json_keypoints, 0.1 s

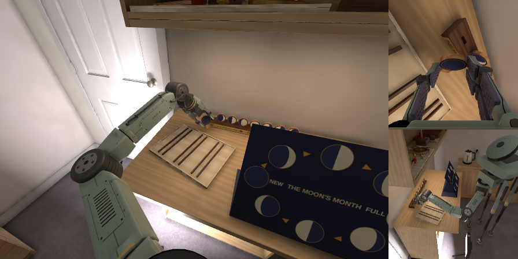R 821 -242 78, 20 -58 -79, 22 -76 62, 48. Base. Camera 239 -23 513, 75 -21 -63, -26 -96 0
{"arm": {"points": [797.0, -172.5, 172.8, 813.9, -216.5, 57.3, 829.1, -268.0, 99.2]}, "base": [0.0, 0.0, 0.000]}

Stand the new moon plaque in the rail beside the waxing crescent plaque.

{"arm": {"points": [803.3, -186.3, 164.7, 846.6, -239.1, 61.7, 839.7, -284.2, 98.7]}, "base": [0.0, 0.1, 0.000]}
